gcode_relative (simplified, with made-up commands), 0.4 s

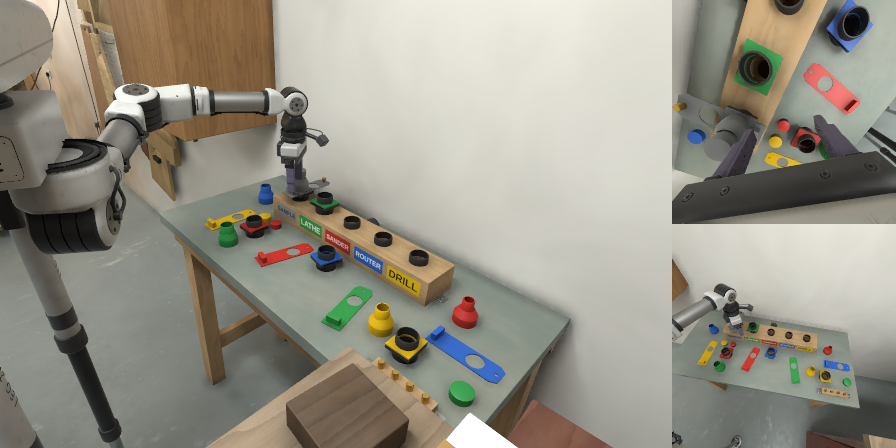R 692 380 167, 1 0 -100, -48 -88 -1, 80. Base. Camera 415 -662 640, 32 81 -49, 94 -35 3

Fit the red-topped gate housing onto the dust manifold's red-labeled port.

G91 G1 X-87.1 Y20.2 Z-40.3 A-0.4 B0.0 C39.6 S80.2
